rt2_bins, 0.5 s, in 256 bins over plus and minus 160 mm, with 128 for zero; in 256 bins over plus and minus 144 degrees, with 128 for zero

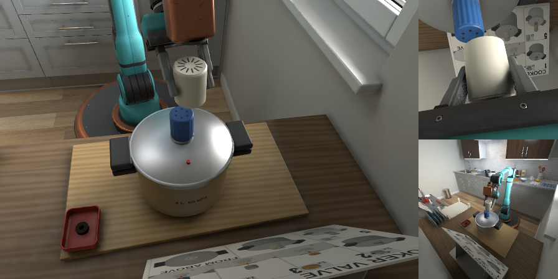R 692 -75 295, 69 -8 -72, 12 99 1, 55. Camera 1046 -265 614, -55 37 -75, 50 86 6

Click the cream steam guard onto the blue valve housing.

0 129 124 118 128 128 128 150
